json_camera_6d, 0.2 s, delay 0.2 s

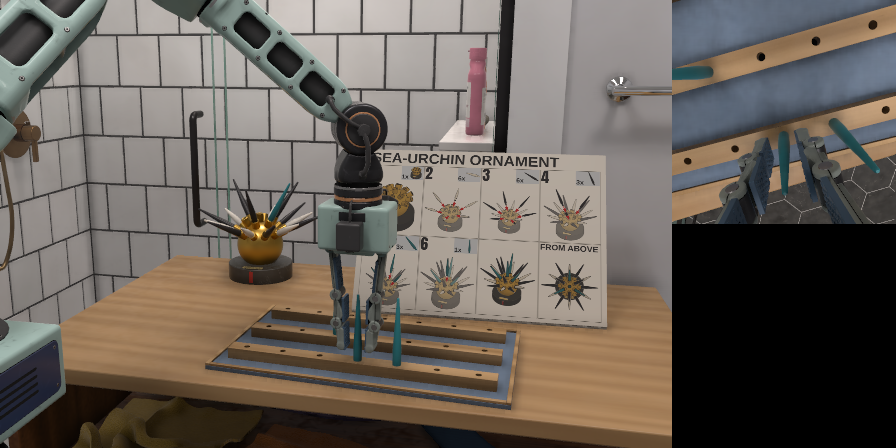R 29 150 984, 0 98 21, 96 6 -28, 26. Base. Camera 425, 0 -98 -22
{"arm": {"position": [0.029, 0.150, 0.984], "rotation": [0.285, -0.204, 0.936, 0.959, 0.061, -0.278], "gripper": 0.026}, "base": [0.000, 0.000, 0.000]}

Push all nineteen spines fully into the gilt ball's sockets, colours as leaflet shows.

{"arm": {"position": [0.029, 0.161, 0.987], "rotation": [0.285, -0.205, 0.936, 0.959, 0.061, -0.278], "gripper": 0.020}, "base": [0.000, 0.000, 0.000]}
